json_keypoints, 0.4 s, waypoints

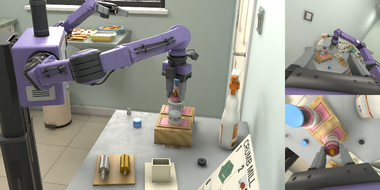R 539 -319 182, 0 0 -100, 67 -74 0, 40. L 367 146 403, 45 -89 -7, -86 -46 21, 94. Base. Camera 264 -1373 662, 13 91 -40, 99 -15 0
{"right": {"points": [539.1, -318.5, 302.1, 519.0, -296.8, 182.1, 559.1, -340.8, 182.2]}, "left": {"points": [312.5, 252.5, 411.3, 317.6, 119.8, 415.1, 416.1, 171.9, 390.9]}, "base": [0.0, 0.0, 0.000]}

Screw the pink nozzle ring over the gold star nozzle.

{"right": {"points": [539.5, -319.8, 300.9, 548.7, -293.7, 181.0, 530.3, -345.1, 180.8]}, "left": {"points": [313.0, 252.3, 411.3, 318.1, 119.6, 415.0, 416.6, 171.7, 390.8]}, "base": [0.1, 0.0, 0.000]}
